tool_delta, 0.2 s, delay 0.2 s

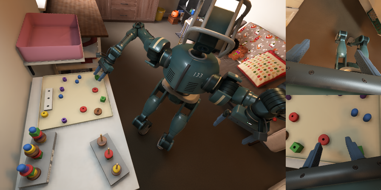R -191 687 702, -52 77 -37, -58 0 81, 57. L 438 457 245, 0 100 0, -81 0 58, 110. Base. Camera 778, 13 76 64, 98 -17 0

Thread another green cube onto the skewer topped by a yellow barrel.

R467557510500500500500 L500500501 B500500500
